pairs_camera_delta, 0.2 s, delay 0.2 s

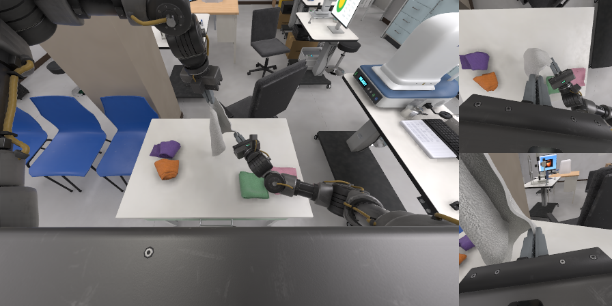R 36 -84 731, -41 -64 65, 90 -42 15, 3. L -68 -190 542, 16 36 92, 95 21 -24, 3. Base. Camera 1542, 0 -53 -85

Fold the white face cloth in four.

R: position x=+5 y=-8 z=-28 rotation rx=-4.9 ry=+4.7 rz=-12.4 grip=-3 | L: position x=-34 y=+6 z=-5 rotation rx=+6.3 ry=+8.9 rz=+9.2 grip=-2 | base forward=+0 left=+0 turn_left=+0.0
